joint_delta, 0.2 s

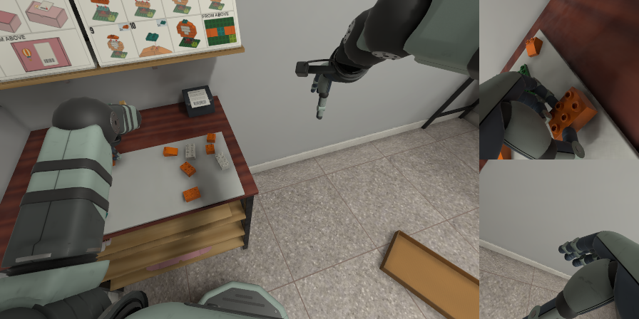R joints 154 14 41 96 47 -22 -11, 550 -116 1104, 0 0 -100, 100 0 0, 81, tips 13 -10 103, 18 89 104, 3 90 105, -11 90 102. L joints 107 17 -11 61 44 -42 67, 496 531 818, -1 1 -100, 47 -88 -1, 17, tips 14 -19 91, 14 -60 92, 5 -36 63, -8 -34 56. Torso joints 673. Base. Camera 129 11 1398, 60 8 -79, 14 -99 0

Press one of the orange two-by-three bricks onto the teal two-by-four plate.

L500500500500500500500486t500497498i501507497m500500498r500500498 B500500500
